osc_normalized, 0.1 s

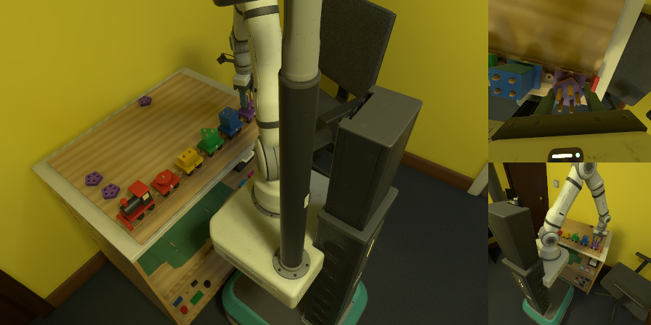R 396 -270 867, 0 0 -100, 31 -95 0, 55. Base. Camera -268 459 1620, 47 -48 -74, -77 -63 -9

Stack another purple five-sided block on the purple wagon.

[-0.006, 0.001, -0.030, 0.000, 0.000, 0.000, 0.17, 0.000, 0.000, 0.000]
